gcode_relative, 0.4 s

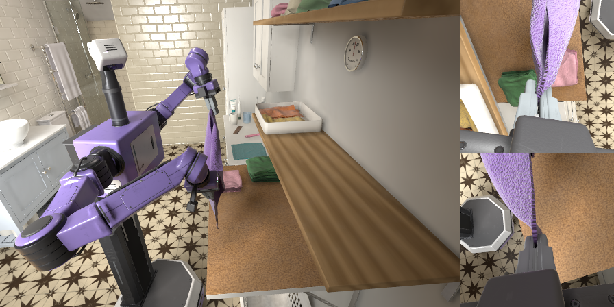R 436 -201 1159, 7 52 -85, 99 6 12, 3. L 402 123 1336, 26 -2 -96, -94 23 -26, 7. Base. Camera 597 -817 1647, -12 87 -47, 99 12 -3

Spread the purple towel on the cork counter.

T1 G91 G1 X11.9 Y-21.2 Z14.9 A-7.6 B-2.0 C0.9 S0.5
T2 G91 G1 X0.8 Y1.8 Z-30.5 A-1.2 B1.0 C6.4 S4.3
